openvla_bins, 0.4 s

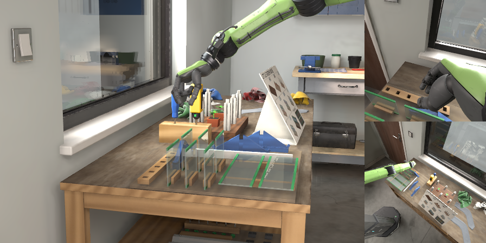R 11 -63 1540, -10 96 -26, -97 -3 25, 16, tips 15 31 125, 23 63 125, 6 62 125, -10 40 66. Base. Camera 451, 0 -98 -19

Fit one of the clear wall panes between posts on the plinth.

128 132 128 128 128 128 43 128 128 128 128 128 128 128 128 128 128 128 128 128 128 128
